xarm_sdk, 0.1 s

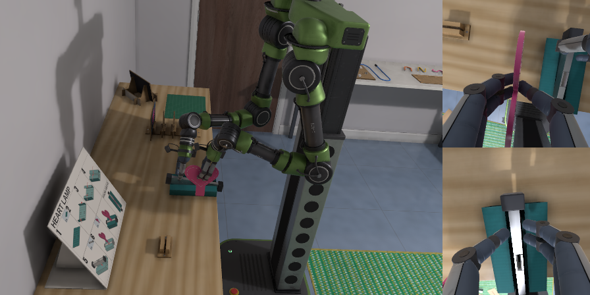R 448 26 73, 14 0 -99, 1 -100 0, 19, tips 0 -18 146, 12 18 147, -12 18 147. L 361 144 158, 34 11 -93, 6 -99 -9, 0, tips 0 9 144, 12 -6 146, -12 -6 146. Base. Camera 446 1439 1098, -10 -85 -53, -99 5 10
right.set_servo_cartesian([447.7, 26.0, 72.7, -179.9, -7.8, 0.8])
right.set_gripper_position(129)
right.move_thumb(0.0, -18.4, 145.6)
right.move_index(11.5, 17.8, 146.8)
right.move_middle(-11.5, 17.8, 146.7)
left.set_servo_cartesian([361.4, 144.0, 157.9, -174.2, -20.1, 1.4])
left.set_gripper_position(0)
left.move_thumb(0.0, 9.0, 144.0)
left.move_index(11.5, -6.4, 146.0)
left.move_middle(-11.5, -6.5, 146.1)
base.move(0.0, 0.0, 0.0)

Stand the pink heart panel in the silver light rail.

right.set_servo_cartesian([447.7, 26.2, 62.1, -179.9, -7.9, 0.8])
right.set_gripper_position(26)
right.move_thumb(0.0, -6.4, 140.6)
right.move_index(11.5, 7.8, 143.7)
right.move_middle(-11.5, 8.8, 143.7)
left.set_servo_cartesian([361.2, 144.1, 158.2, -174.2, -20.1, 1.4])
left.set_gripper_position(3)
left.move_thumb(0.0, -14.1, 130.9)
left.move_index(11.5, 15.4, 133.1)
left.move_middle(-11.5, 16.5, 133.1)
base.move(0.1, 0.0, 0.0)
